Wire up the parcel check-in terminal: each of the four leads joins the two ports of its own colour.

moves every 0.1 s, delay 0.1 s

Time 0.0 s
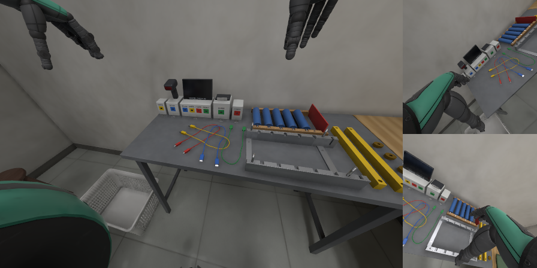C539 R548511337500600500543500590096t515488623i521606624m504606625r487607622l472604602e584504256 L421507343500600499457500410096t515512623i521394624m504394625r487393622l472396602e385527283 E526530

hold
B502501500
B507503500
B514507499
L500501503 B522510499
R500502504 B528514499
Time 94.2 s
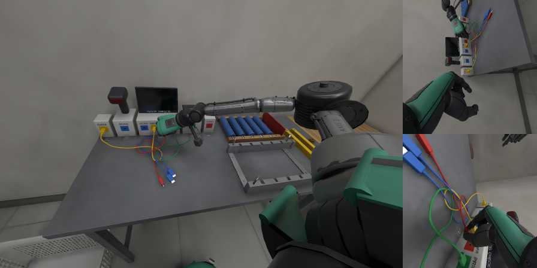C539 R470599367477578558408502460000t517538625i515560627m507545564r490543557l479542552e575527324 L386570286451577541436500423019t515477624i515429626m506456574r490460566l479461559e389538166 E464531

R497500506507503502500
R498500508504501501500
R499500509
R499500507
R499499507
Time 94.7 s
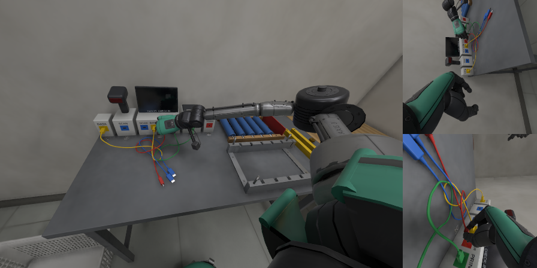C540 R469599371477572566407503464000t517538625i515560627m507545564r490543557l479542552e575530324 L386569286451577541436500423019t515477624i515429626m506456574r490460566l479461559e389538166 E464531

R499499505
R499499505
R499500504
hold
R500500501
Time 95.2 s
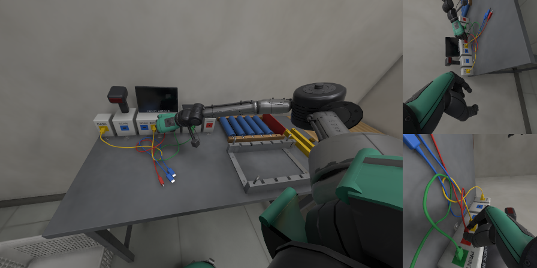C540 R469599373477572566407503464000t517538625i515560627m507545564r490543557l479542552e573529324 L386569286451577541436500423019t515477624i515429626m506456574r490460566l479461559e389538166 E464531

hold
hold
hold
R500499501t499517494i503484495m500500501r500499501
R501500503t500521491i504480493m499500500r500499500
R502500503i504479493m500500499r500500499
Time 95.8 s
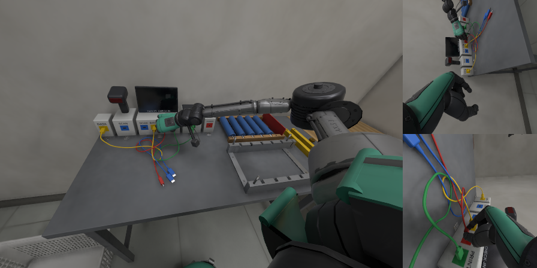C540 R469599374477572566407503464000t516539625i516560627m507545564r490542557l479542552e573528324 L386569286451577541436500423019t515477624i515429626m506456574r490460566l479461559e389538166 E464531

R502501502t500522491i503477492l500500499
R502501502t500519492i501477492r500501499
Rt501520492i502475491
R500499502t502523490i504471489
R499500502t502526488i502468486
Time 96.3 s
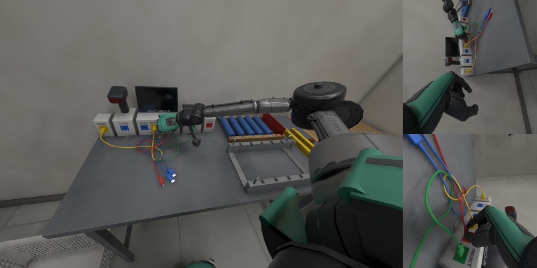C540 R470599375477572566407503464000t516540624i525559628m507545563r490543556l478542551e573528324 L386569286451577541436500423019t515477624i515429626m506456574r490460566l479461559e389538166 E464531

R497500501t506530485i495468484
R496500503t510532483i503464481
R497500504t511534481i506461479
R498500504i507461480e500505500
hold
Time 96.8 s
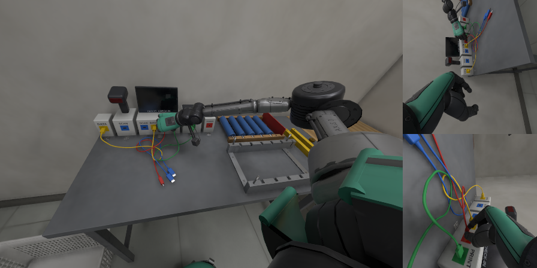C540 R469599375477572566407503464000t516541624i516560627m507545563r490543556l478542551e573528325 L386569286451577541436500423019t515477624i515429626m506456574r490460566l479461559e389538166 E464531

Rt506534481
hold
hold
R501501505
R502501506
